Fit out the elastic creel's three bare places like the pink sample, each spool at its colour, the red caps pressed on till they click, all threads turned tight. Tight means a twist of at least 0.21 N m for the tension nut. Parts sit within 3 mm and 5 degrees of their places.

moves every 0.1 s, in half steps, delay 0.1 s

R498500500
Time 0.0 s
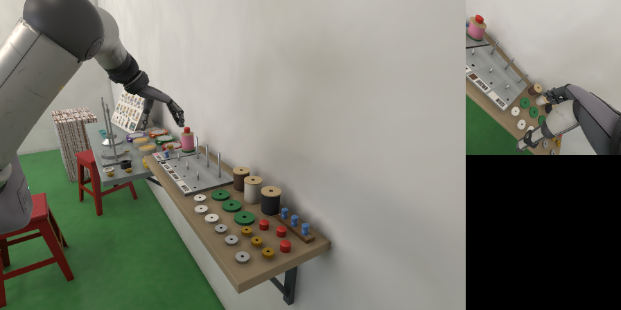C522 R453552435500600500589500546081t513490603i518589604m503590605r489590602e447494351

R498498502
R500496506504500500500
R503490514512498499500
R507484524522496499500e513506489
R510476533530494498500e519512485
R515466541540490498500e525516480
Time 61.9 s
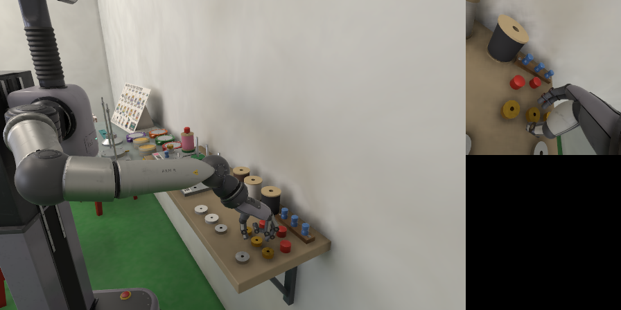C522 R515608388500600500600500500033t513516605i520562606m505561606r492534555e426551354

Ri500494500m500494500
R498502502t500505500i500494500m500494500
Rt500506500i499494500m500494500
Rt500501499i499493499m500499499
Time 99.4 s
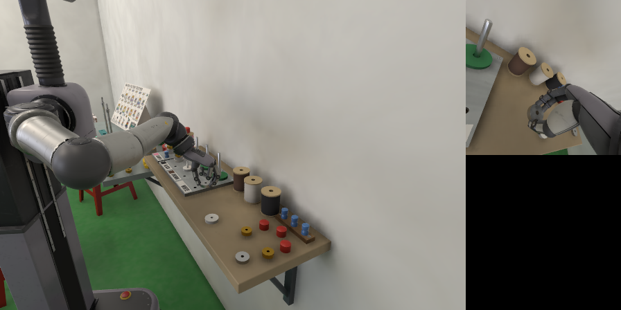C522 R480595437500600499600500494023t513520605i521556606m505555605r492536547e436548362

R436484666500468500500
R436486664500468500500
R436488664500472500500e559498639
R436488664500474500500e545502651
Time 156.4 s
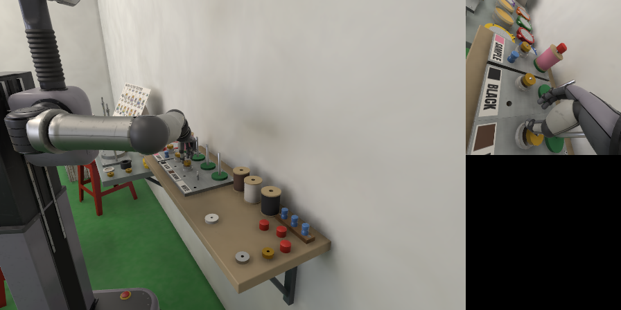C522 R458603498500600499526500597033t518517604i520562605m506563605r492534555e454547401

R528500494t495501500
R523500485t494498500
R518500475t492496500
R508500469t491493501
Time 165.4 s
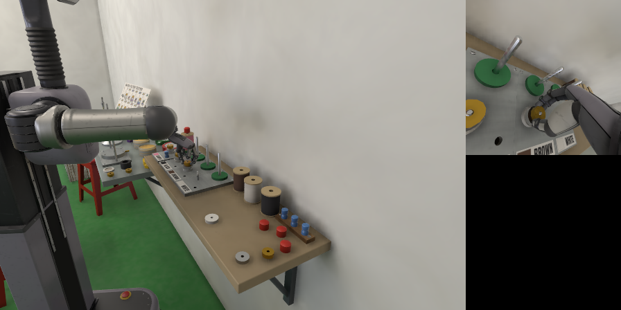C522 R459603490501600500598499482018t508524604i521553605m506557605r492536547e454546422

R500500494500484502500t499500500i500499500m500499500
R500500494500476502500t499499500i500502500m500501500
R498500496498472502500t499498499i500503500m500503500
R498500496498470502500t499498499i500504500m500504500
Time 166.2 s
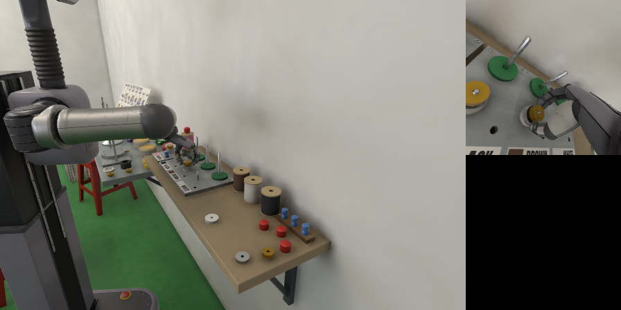C522 R459603489500600499600500507033t508516604i521561605m506563606r492535548e454544416

R498498500500400500500t502501500r500499505
R498498500500400500500
R498498500502400500500t501501500e490492433
R498498500500400500500
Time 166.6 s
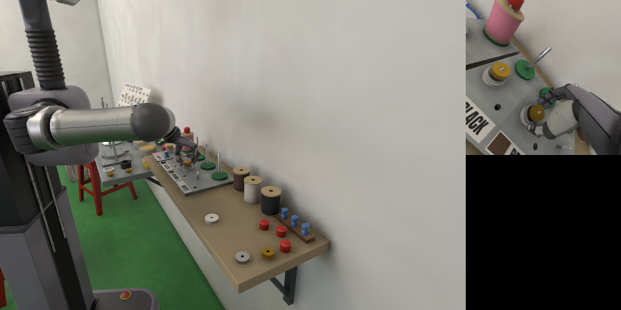C522 R459603489500600499583501556035t512516604i520563605m505563606r492533555e454541404

R500498500502398500500e489488453
R500498502502398500500e492488468
R500498502502398500500e497504484
R500496504502398500500
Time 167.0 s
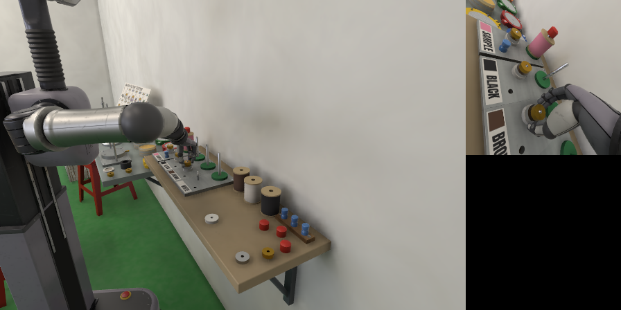C522 R458603489500600499540501592034t512516604i520563605m505563606r492533555e453539396

R500496504502404500500
R500498502504428500500
R498498502
hold
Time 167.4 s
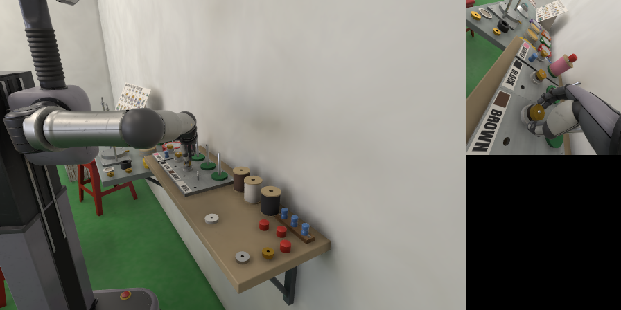C522 R459603489500600499489501599034t512516604i520563605m505563606r492533555e453543395

hold
hold
hold
R498500502498504500500t501505500i500496500m500494499
R496500502498506500500
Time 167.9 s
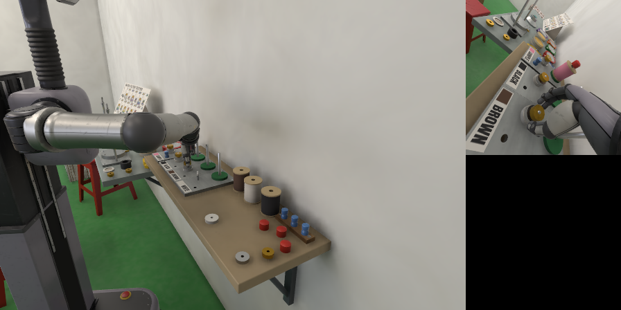C522 R459603489500600500482500598033t512517604i520562605m505562605r492533555e453544395

Ri500496500m500495500
Rt500504500i500496500m500496500
R498498500500502498500t500504500i500496500m500496500
Rt500501500i500496500m500497500e500508498
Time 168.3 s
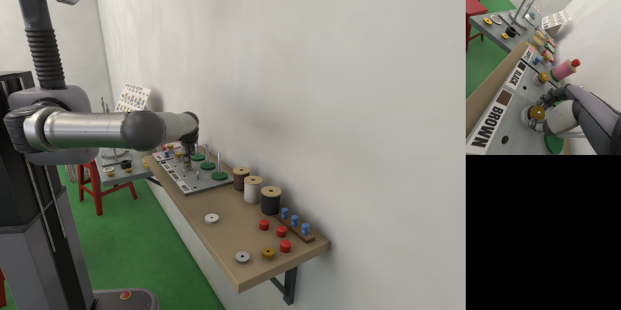C522 R458603489500600500484500599024t513521605i520558605m505557605r492533555e453543396

Rt500499500i500496500m500501500
R500500500500504500500t500502499i499500500m500499499
R500500500500524500500t501514497i499496499m500493498r500500499
R500500500500548500500t502524492i498490496m499488495r500500497
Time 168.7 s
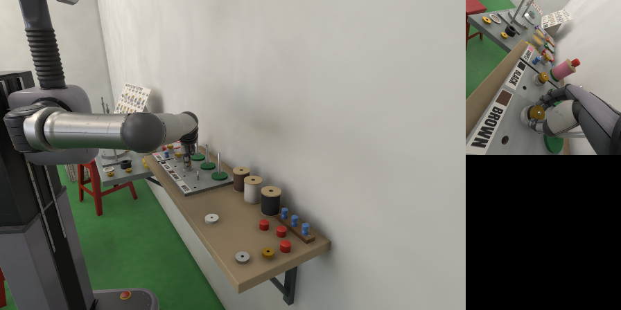C522 R459603489500600500486500599023t513521604i520556605m505557605r492533555e453544395

R500500500500568500500t502522493e494446500
R500498502500576500500i499489497m499488495e496458504
R502498502502580500500t505523492i498489497m500486495r500500498
R502498500502578500500t508526490i498489497m500484494r500500498
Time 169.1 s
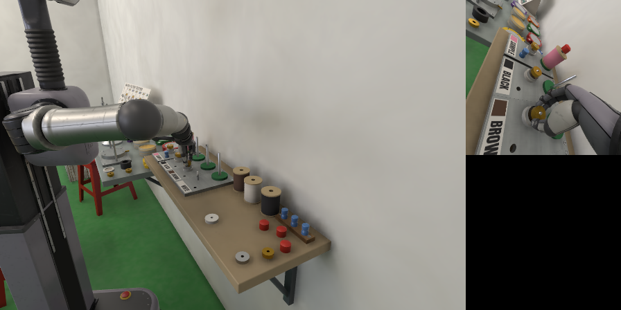C522 R458603489500600499526501597018t508524604i521554605m505557605r492534552e452537396

R502498500502558500500t510528488i497487495m499483492r500500498
R504498500t512528488m499482492r500500498
Rt513528488i497486494r500500498
Rm500485493r500501498
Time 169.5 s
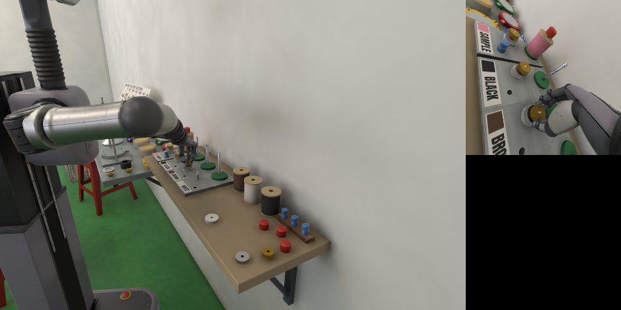C522 R459603489500600500548500588017t506525603i521554605m506555605r492534550e452536397

hold
Rt514528488r500501499
hold
hold
R496496500t515528487i497485495r500501499
hold
hold
Rt516528487m498484493
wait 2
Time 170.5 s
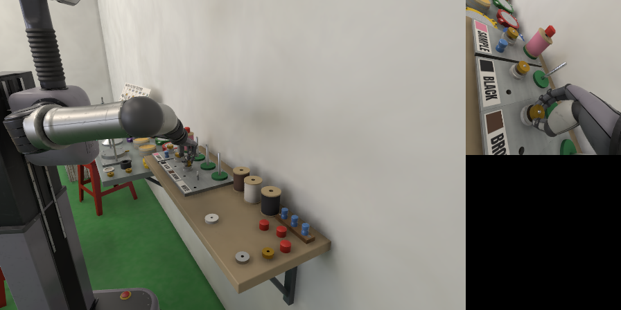C522 R459603489500600500549500587017t508525604i522554605m506555605r492536547e452536397

R496498502500526500500t516529487i496484494
R494498502500546500500e505510518
R494498502500546500500
R494498502500530498500t517529486
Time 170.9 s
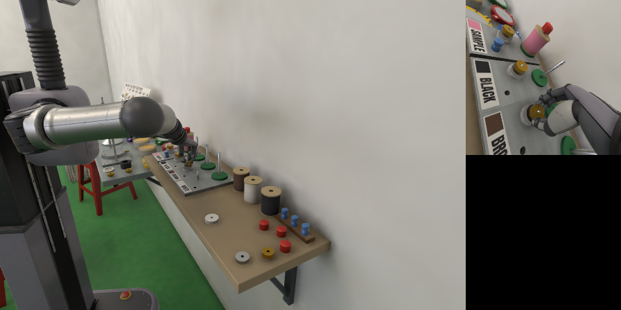C522 R459603489500600500557500582017t509525604i522555605m506555605r492536547e453537398

hold
hold
hold
Ri496483493
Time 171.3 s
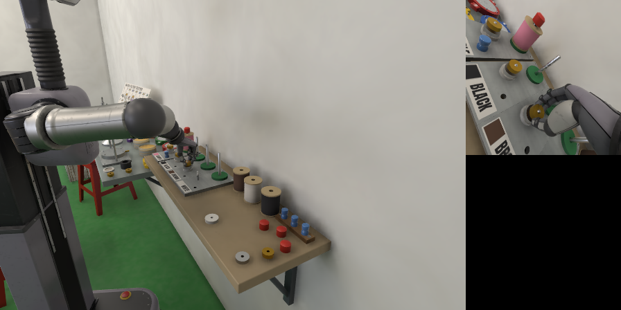C522 R459603489501600500566500575017t509525604i522555605m506555605r492536547e453538399

R494498502500514500500
R494498502500538500500
R494498502500546500500
R494496504500536500500
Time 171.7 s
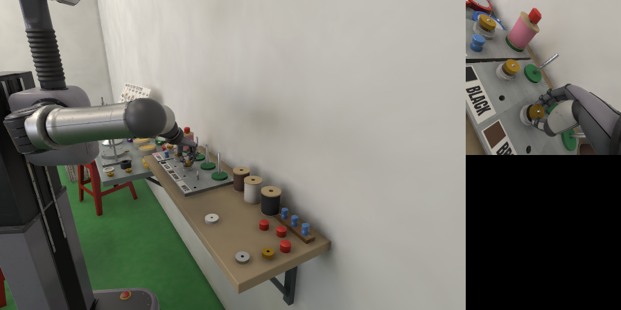C522 R459603489501600500576500565017t509525604i522554605m506555605r492536547e453538402

hold
hold
hold
hold
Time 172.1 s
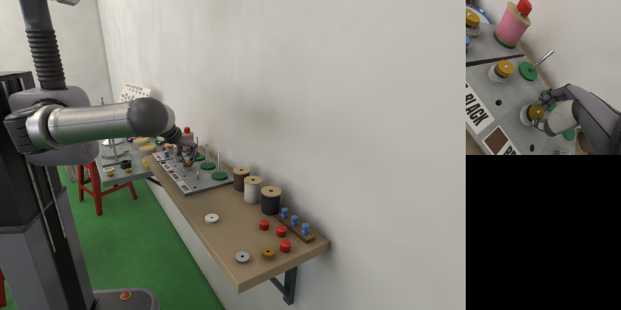C522 R459603489501600500580500560017t508525604i522554605m506555605r492536547e454538403

Rt510516495i497491497m499492497
Rt501500500i500499500m500499500
Rt500498500i500502500m500501500
R496492502t501497500i500503500m500503500
R496478498500504500500t502497500i500504500m500503500
R501460490t503492500i500508500m500507499r500499502
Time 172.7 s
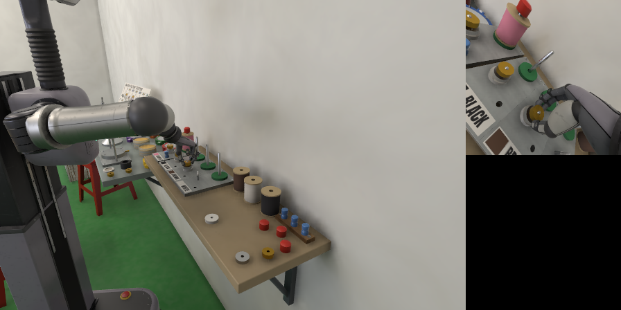C522 R459602489500600500581500559023t507521604i522557605m506558605r492536547e454538403

R513452457498510500500t504485500i499515500m500516499r500499504e489478455
R529454418498518500500t503487500i499512500m500512500r500498505
R541472381500526500500t502492500i498507500m499507500r500499505
R549490359500532500500t501497500i499502500r500499504
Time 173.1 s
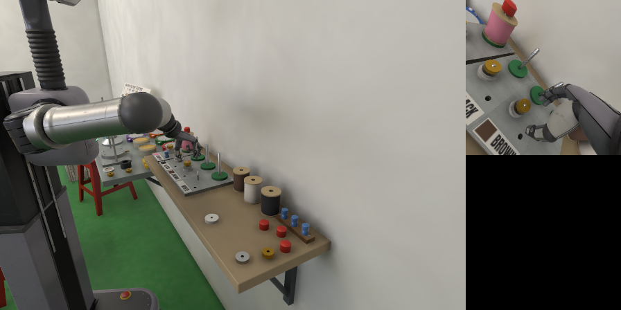C522 R462595479500600500585500552050t511508604i521570605m506571605r492534552e451534393

R551506349500536500500r500500503e450512373
R552514344500540500500
R552516344498542500500
R554516342498542500500
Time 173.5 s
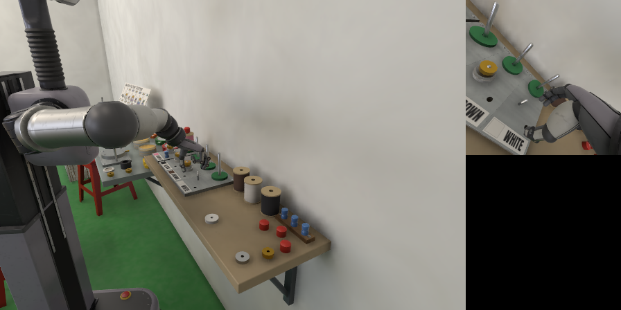C522 R471596454500600500594500533051t512507604i520571605m505571605r492534555e442535372

R552516344498540500500t501501500
R552516344500540500500e416524409
R553518348500536500500e419528423
R549524357500532500500e426528438
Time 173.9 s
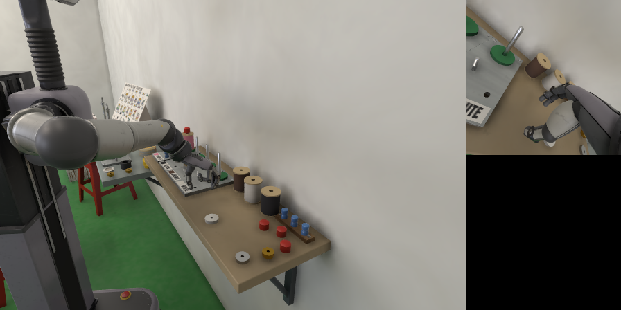C522 R481599429500600500599500511051t513507604i520571605m505571605r492534555e430539357

R537536387498524500500e447524459
R525544424498516500500e468522476
R514536461
R505524484
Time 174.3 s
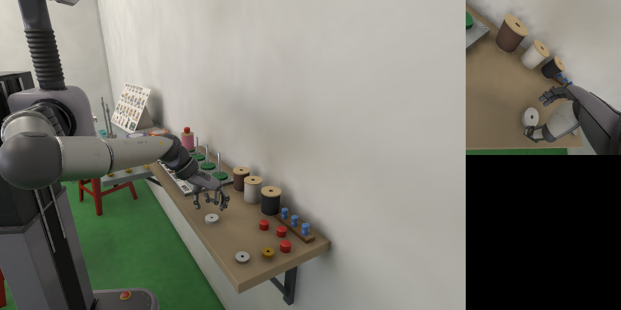C522 R486604414500600500600500501051t513508604i520571605m505571605r492534555e423542352

R502510496
hold
hold
hold
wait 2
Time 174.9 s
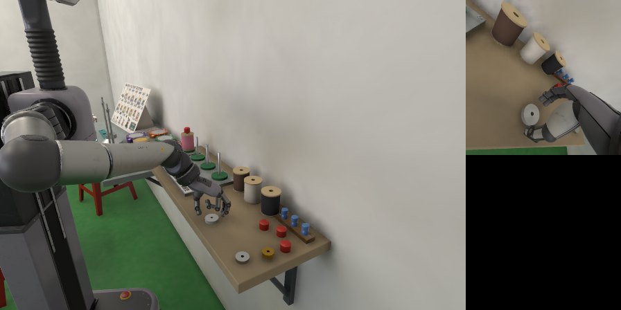C522 R486607413500600500600500500051t513508604i520571605m505571605r492534555e423543351

R500498504
hold
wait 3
R500514502t500506500i500495500m500495500
R500528504
